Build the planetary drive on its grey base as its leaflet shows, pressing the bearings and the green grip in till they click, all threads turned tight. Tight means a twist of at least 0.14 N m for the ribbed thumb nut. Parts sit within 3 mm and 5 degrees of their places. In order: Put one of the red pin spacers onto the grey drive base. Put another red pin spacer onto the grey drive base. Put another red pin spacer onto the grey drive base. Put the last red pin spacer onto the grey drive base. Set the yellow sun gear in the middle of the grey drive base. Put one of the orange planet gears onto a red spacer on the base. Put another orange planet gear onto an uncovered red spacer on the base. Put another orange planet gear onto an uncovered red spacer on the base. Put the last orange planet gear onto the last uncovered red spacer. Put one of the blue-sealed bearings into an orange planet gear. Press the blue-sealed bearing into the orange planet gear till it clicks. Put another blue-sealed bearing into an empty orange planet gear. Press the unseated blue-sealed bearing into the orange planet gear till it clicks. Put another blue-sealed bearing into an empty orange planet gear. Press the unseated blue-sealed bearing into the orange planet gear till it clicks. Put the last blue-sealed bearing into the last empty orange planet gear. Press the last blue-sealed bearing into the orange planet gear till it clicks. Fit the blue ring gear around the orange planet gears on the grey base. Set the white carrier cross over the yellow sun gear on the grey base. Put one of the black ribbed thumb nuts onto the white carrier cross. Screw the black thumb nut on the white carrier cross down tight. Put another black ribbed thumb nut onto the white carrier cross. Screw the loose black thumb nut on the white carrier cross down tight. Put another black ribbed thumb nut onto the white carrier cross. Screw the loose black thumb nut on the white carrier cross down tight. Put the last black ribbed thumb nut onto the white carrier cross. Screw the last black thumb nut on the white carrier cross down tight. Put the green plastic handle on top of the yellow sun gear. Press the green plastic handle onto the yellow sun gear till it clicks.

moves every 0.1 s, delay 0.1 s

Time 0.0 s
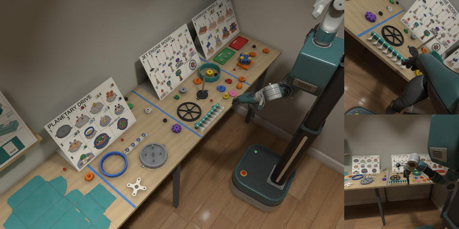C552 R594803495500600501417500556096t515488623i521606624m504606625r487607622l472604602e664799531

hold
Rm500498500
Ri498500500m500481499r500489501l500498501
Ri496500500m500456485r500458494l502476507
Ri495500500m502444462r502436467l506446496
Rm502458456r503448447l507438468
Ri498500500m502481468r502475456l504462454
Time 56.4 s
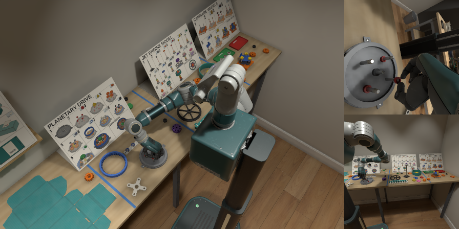C552 R474822433490593464600509496000t518535605i519556607m506544565r490542557l479541552e520764492

Rr500499502l500500502
Rt500504501i500497502m500499509r500498508l501498507
hold
Rt500504501i501496501
R501499499t500497501i499505500l500500501
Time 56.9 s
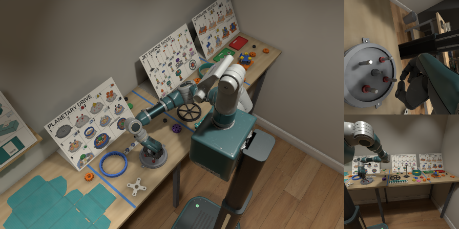C552 R475821433490593464600509496000t518537606i519554608m506543571r490540563l479539557e520764492

R503494501t500491501i498511499e500495505
R508488504502501499500t500487500i498515499
R521486511505504499500
R534486518508506498500
R545490524511508496500
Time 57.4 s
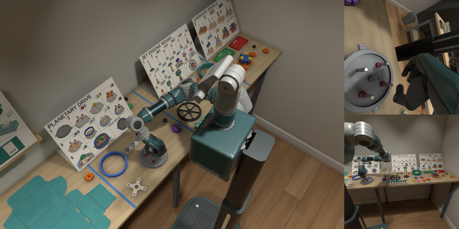C552 R479817436490594467599508494012t518528607i517566607m506543575r490540566l479539559e523762496

R550494527513510495500
R552497528514511494500
R551499528513511493500
R547500525511509494500
R541500522509507495500
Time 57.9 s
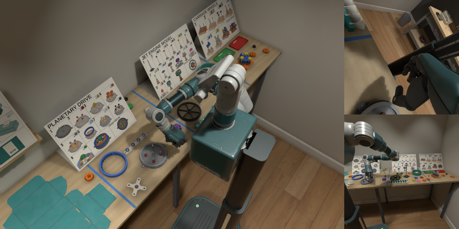C552 R505814451495599490597503477015t518526607i517568607m506543575r490540566l479539559e543757508

R530499516506504496500
R519500510503502498500
R509500504
hold
hold
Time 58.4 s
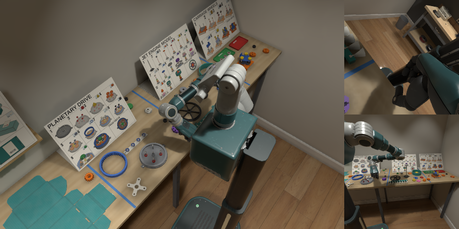C552 R520814460499600500595500470015t518526607i517568607m506543575r490540566l479539559e556754512

hold
B500499500
B499495500
B499490500
B498485500
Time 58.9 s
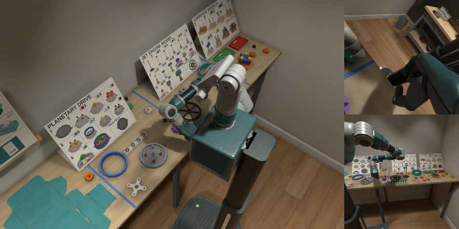C552 R520814460500600500595500470015t518526607i517568607m506543575r490540566l479539559e556754513

B497480500
B497475500
B496471499
B496467499
B495463500
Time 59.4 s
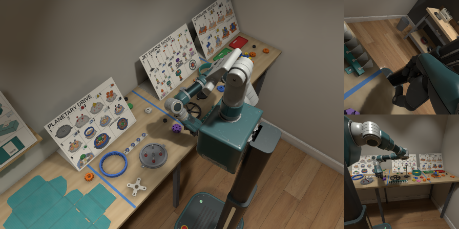C552 R528814469500600500595500470015t518526607i517568607m506543575r490540566l479539559e564754522

B495459500
B494456500
B493453499
B493451499
B493449499
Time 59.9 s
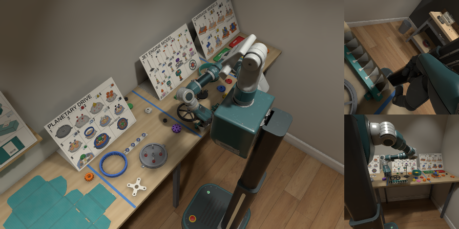C552 R542814487500600500595500470015t518526607i517568607m506543575r490540566l479539559e579754539

B493448500
B493447500
B493446500
B493446499
B492446499
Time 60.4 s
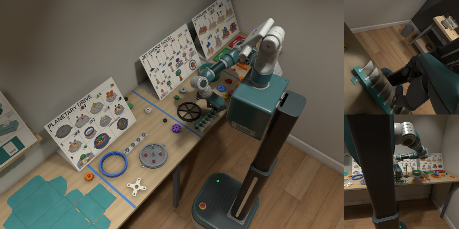C552 R561814508500600500595500469015t518526607i517568607m506543575r490540566l479539559e598754560

B493447500
B493448500
B494451500
B494453499
B494456499
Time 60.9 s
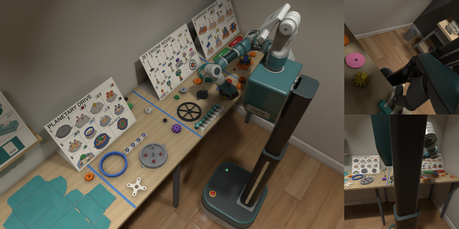C552 R580814530500600500595500469015t518526607i517568607m506543575r490540566l479539559e617754582

B494459500
B495462500
B496466500
B496470499
B496475500
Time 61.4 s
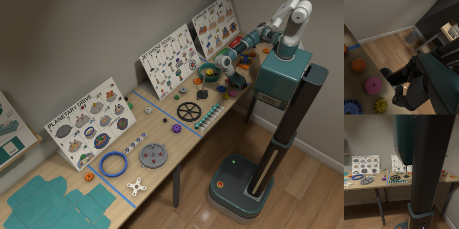C552 R593814545500600500595500469015t518526607i517568607m506543575r490540566l479539559e631754598

B497480500
B498485500
B499489500
B499494500
hold
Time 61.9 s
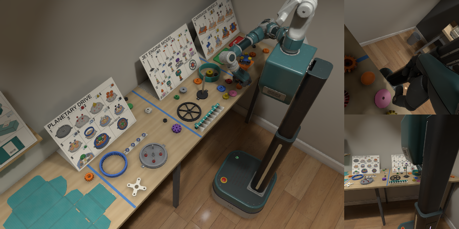C552 R601814554500600500595500469015t518526607i517568607m506543575r490540566l479539559e638754606

hold
hold
hold
hold
R501500506
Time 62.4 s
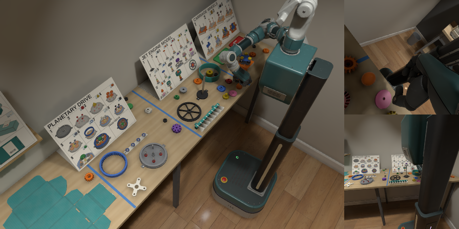C552 R601814554500600500595500469015t518526607i517568607m506543575r490540566l479539559e638754606

R500500514500501500500
R500499526500503500500
R500500537500505500500
R500500547500507500500
R500500554501509500500
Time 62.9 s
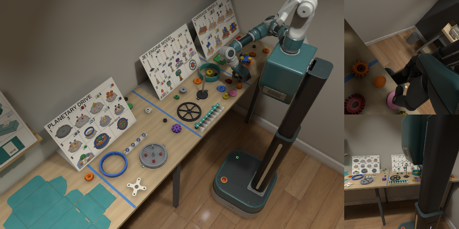C552 R602815565500600500594500465015t518526607i517568607m506543575r490540566l479539559e644749609

R500501556501510500500
R500504556500510500500
R501510555500509500500
R501517551501508500500
R500527535501506500500
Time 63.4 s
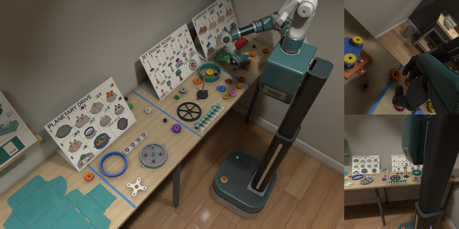C552 R602817596500600499586499449015t518526607i517568607m506543575r490540566l479539559e653743611

R500533518
R500529506
R500519500e493504499
R501509498e497501500
R500502498
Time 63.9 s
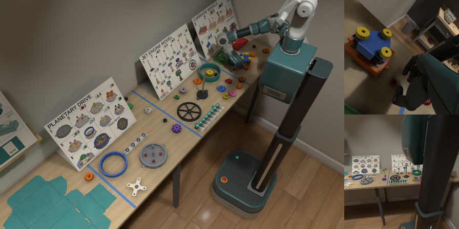C552 R602831607500600499583499445015t518526607i517568607m506543575r490540566l479539559e650747609

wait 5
R500499498
hold
hold
hold
R501507501
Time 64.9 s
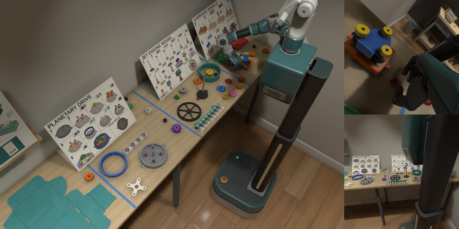C552 R602831607500600500583500445015t518526607i517568607m506543575r490540566l479539559e650747609

R501514503
R501515502
R501511501
R501506499
hold
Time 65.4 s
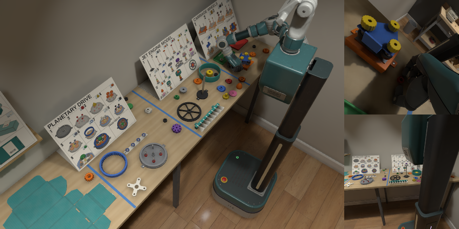C552 R602837608500600500583500445015t518526607i517568607m506543575r490540566l479539559e648750609

Rt500503500i500498500
Rt500505500i500496501
hold
Ri501496500
Ri501495500
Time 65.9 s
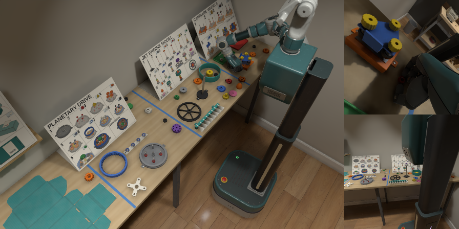C552 R602837608500600500583500445009t518530606i517565608m506543574r490540566l479539559e648750608

Rt500501500
Rt500502500i500496500
Rt500503500i500496500
Rt500502500i499500500
Rt500500499i500499499m500500499r500500499
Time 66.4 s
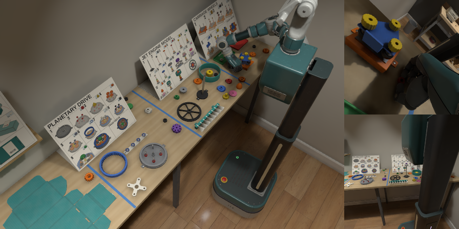C552 R602837608500600500583500445004t518532606i518560607m506543574r490540566l479539559e648750608

Rt500502498i500497498m500500497r500500497l500500498
Rl501500497
Rm500500497r500500497
Ri500497500m500500497r500500497l501501497
Rt500502500m500500497r500500497
